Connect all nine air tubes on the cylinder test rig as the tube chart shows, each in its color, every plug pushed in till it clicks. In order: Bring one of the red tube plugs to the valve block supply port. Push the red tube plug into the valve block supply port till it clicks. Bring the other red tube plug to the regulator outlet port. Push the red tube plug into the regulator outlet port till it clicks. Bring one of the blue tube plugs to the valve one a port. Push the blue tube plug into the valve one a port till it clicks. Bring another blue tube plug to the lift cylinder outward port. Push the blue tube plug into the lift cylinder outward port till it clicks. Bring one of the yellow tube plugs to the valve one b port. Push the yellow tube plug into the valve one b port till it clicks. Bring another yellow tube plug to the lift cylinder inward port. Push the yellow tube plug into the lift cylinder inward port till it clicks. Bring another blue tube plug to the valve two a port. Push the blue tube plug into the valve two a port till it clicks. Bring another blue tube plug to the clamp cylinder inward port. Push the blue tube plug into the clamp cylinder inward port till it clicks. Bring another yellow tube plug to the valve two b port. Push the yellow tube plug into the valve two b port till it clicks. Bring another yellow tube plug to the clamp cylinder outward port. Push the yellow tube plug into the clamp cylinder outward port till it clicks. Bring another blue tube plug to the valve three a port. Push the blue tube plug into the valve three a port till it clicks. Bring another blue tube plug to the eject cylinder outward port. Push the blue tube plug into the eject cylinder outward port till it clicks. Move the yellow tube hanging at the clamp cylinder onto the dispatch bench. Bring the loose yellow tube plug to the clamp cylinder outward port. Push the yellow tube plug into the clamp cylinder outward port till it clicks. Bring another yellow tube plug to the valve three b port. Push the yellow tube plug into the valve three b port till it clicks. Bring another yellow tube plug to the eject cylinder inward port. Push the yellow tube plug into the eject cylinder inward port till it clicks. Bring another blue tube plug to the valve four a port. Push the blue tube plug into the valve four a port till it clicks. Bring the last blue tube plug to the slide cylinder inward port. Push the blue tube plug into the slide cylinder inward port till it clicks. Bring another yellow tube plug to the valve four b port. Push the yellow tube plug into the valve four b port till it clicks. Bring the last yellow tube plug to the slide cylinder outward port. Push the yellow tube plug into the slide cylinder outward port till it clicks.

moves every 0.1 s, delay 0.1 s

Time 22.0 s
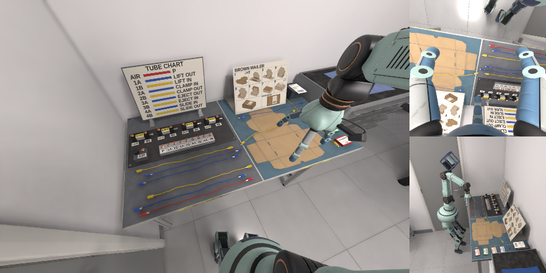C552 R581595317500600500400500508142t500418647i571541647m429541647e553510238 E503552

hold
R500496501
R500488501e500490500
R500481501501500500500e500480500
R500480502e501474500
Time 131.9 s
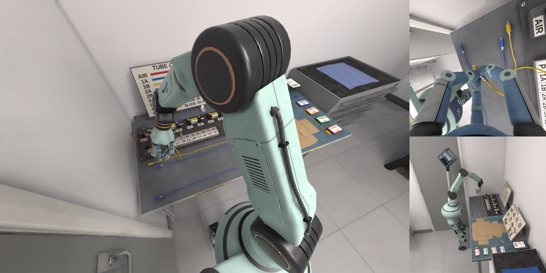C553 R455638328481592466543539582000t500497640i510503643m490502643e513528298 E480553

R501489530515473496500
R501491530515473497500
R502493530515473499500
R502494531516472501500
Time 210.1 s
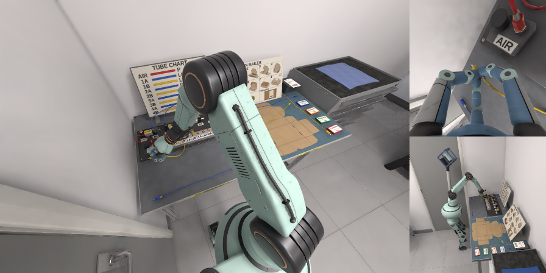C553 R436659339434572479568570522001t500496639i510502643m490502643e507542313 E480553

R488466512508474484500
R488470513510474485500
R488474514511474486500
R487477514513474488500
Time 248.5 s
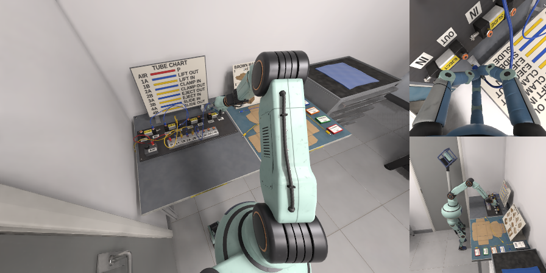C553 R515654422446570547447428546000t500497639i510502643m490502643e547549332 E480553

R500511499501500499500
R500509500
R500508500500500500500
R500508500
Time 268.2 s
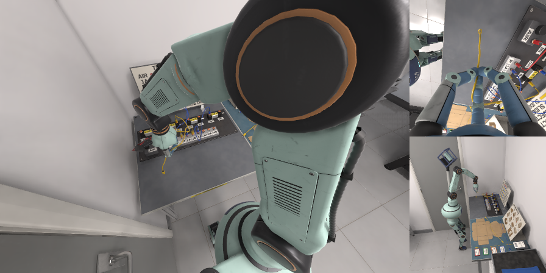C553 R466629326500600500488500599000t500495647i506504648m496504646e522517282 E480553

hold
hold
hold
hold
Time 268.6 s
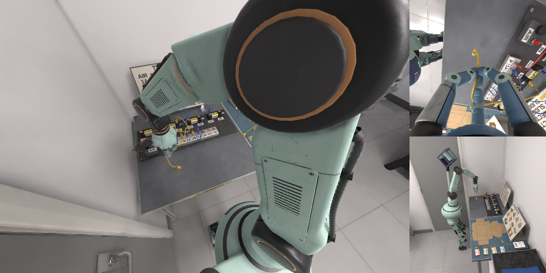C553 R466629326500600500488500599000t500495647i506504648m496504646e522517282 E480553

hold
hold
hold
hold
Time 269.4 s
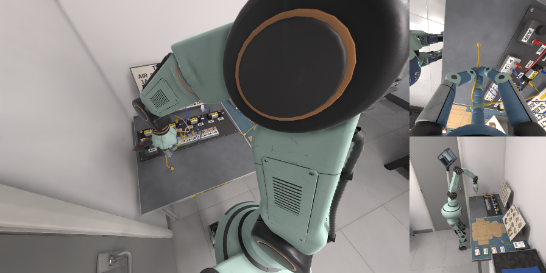C553 R466629326500600500488500599000t500495647i506504648m496504646e522517282 E480553

hold
hold
hold
hold
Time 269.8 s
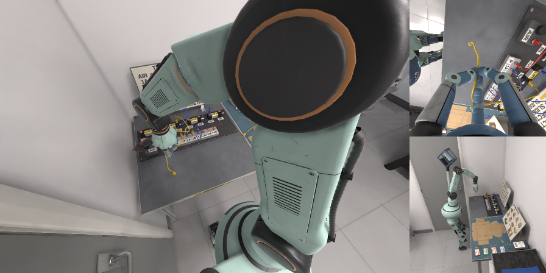C553 R466629326500600500488500599000t500495647i506504648m496504646e522517282 E480553

hold
hold
hold
hold
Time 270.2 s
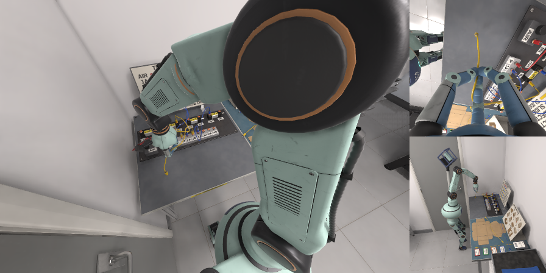C553 R466629326500600500488500599000t500495647i506504648m496504646e522517282 E480553

hold
hold
hold
hold
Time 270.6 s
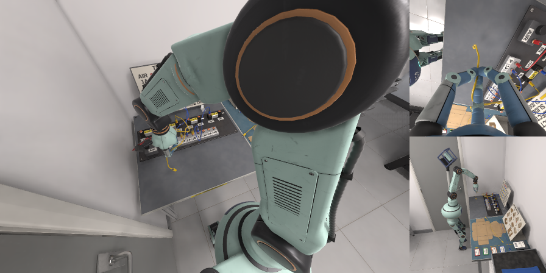C553 R466629326500600500488500599000t500495647i506504648m496504646e522517282 E480553

hold
hold
hold
hold
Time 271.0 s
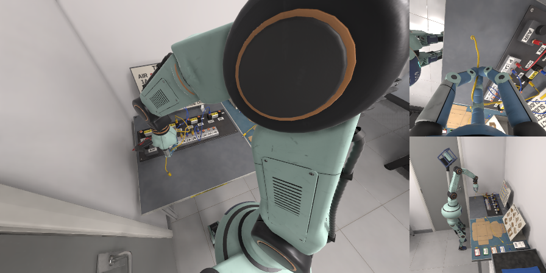C553 R466629326500600500488500599000t500495647i506504648m496504646e522517282 E480553

hold
hold
hold
hold
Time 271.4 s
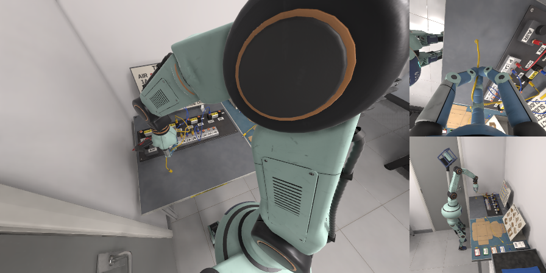C553 R466629326500600500488500599000t500495647i506504648m496504646e522517282 E480553

hold
hold
hold
hold
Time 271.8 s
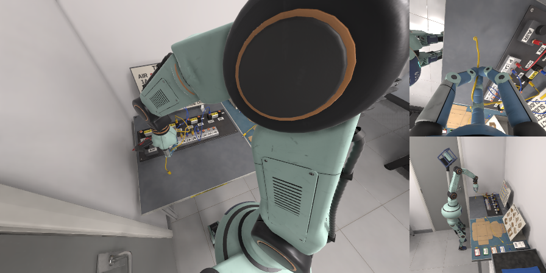C553 R466629326500600500488500599000t500495647i506504648m496504646e522517282 E480553

hold
hold
hold
hold
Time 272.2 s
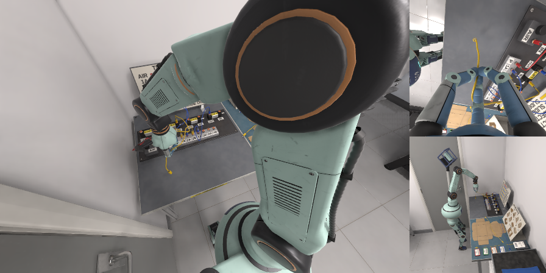C553 R466629326500600500488500599000t500495647i506504648m496504646e522517282 E480553

hold
hold
hold
R500505496
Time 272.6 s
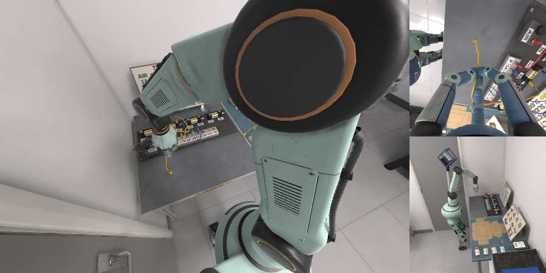C553 R466629326500600500488500599000t500495647i506504648m496504646e522517282 E480553

R500510492
R502515491
R504518494
R508522498500498500500
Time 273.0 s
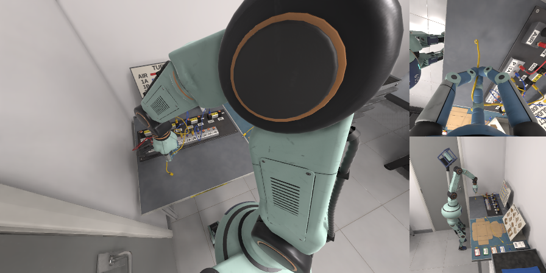C553 R467634323500600500488500599000t500495647i506504648m496504646e521517282 E480553

R511525503500497500500
R514525507500496500500
R517525509500495500500
R518524511500495500500
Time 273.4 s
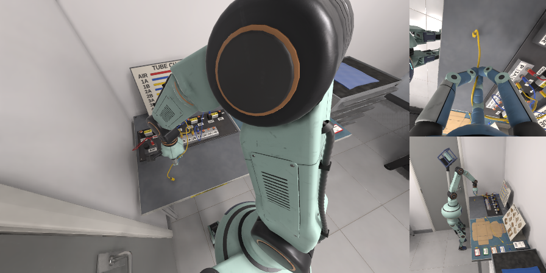C553 R472645324500600500483500598000t500495647i506504648m496504646e518519285 E480553

R518522512500495500500
R518523513500494500500
R518522513501494500500
R518522514501495500500
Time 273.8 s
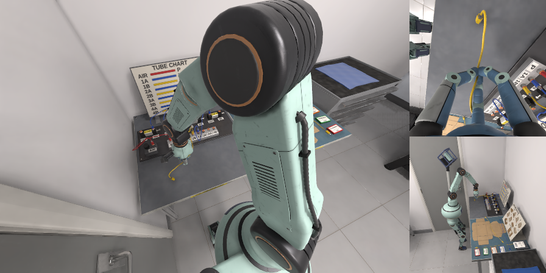C553 R480655330500600500475500597000t500495647i506504648m496504646e517523292 E480553

R518521514500495499500
R518521514500495499500
R517522514501495500500
R515520512501496500500
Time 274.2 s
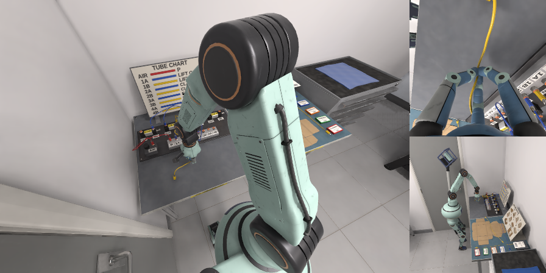C553 R488664335500600500467500594000t500495647i506504647m496504646e516527300 E480553

R514519510500497500500
R511516508
R508514507
R505511505
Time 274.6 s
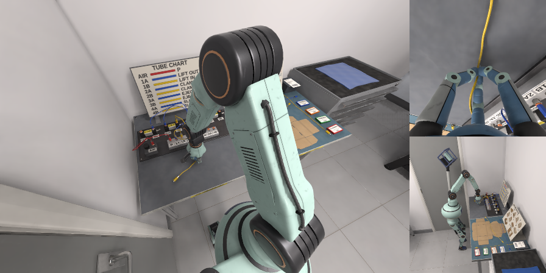C553 R493672340500600500464500593000t500495647i506504647m496504646e516532307 E480553

R503509503
hold
R501501500
hold
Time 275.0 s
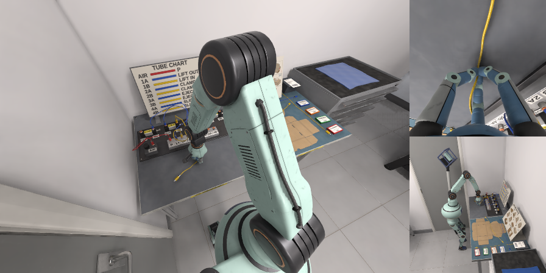C553 R495675341500600500464500593000t500495647i506504648m496504646e515534310 E480553

hold
hold
Rt500534473i460476457m536478461
Rt500524482i470482471m527483474
Rt500502494i492495491m505495493
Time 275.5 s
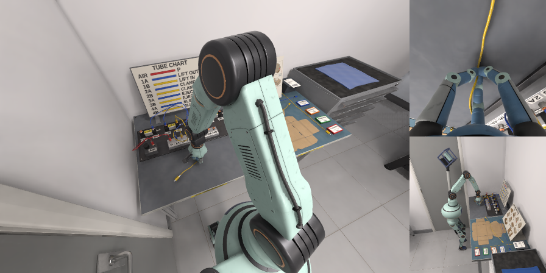C553 R495675341500600500464500593000t500495647i506504648m496504646e515534310 E480553

Rt500485499i511505499m488505500
Rt500483500i514508500m485508501
Rt500484501i514508501m483509502
Rt500494501i507504501m491505502
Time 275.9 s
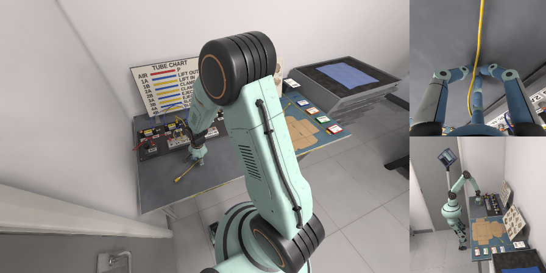C553 R495675341500600500464500593020t500481646i515509646m485509646e515534310 E480553

Rt500500501i502501501m498501501
Ri499500500
hold
hold
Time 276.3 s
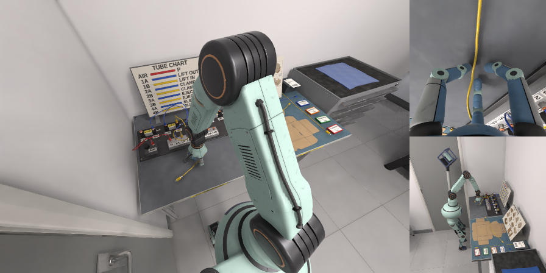C553 R495675341500600500464500593028t500478647i519511646m481511647e515534310 E480553

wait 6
R500498500
R500494500
R500487499
R500480498
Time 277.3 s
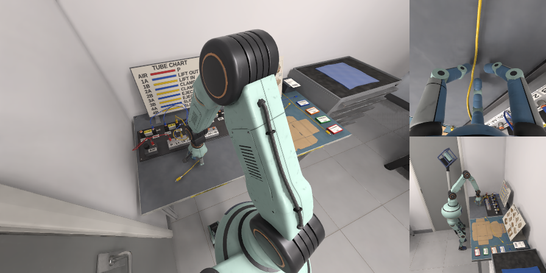C553 R495673341500600500464500593028t500478647i519511646m481511647e516534309 E480553

R499475495
R499473493
R499474492
R499479493
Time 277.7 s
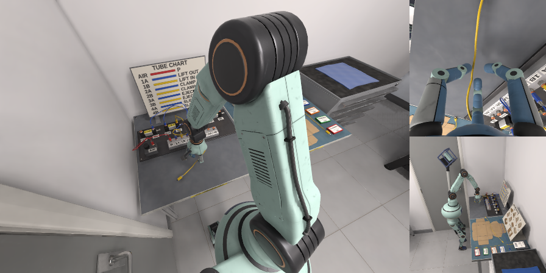C553 R494662338500600500464500593028t500478647i519511646m481511647e519527302 E480553

R498487496
R499495499
hold
R500499500
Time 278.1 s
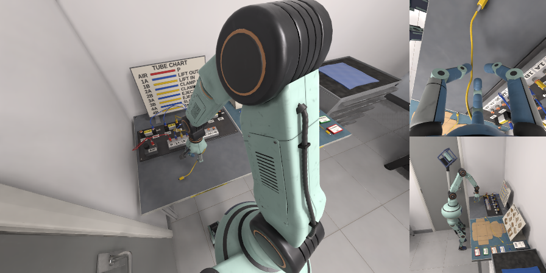C553 R494658337500600500464500593028t500478647i519511646m481511647e522523297 E480553

hold
R500500500
hold
hold
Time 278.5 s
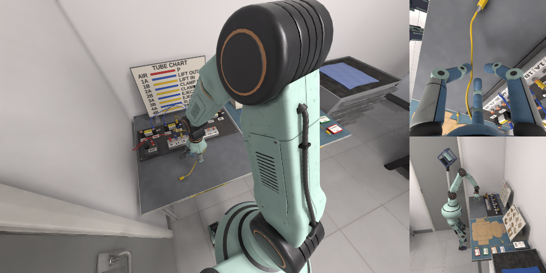C553 R494658337500600500464500593028t500478647i519511646m481511647e522523297 E480553

hold
hold
hold
hold
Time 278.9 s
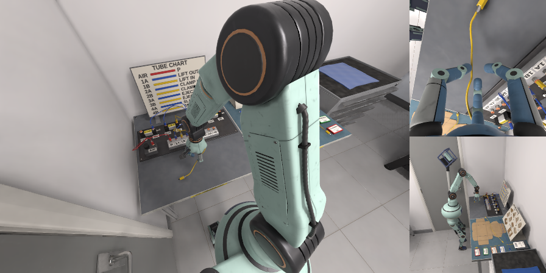C553 R494658337500600500464500593028t500478647i519511646m481511647e522523297 E480553

hold
hold
hold
hold
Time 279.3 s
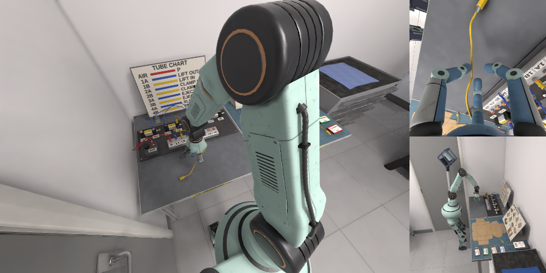C553 R494658337500600500464500593028t500478647i519511646m481511647e522523297 E480553

hold
hold
hold
R498493499497505499500
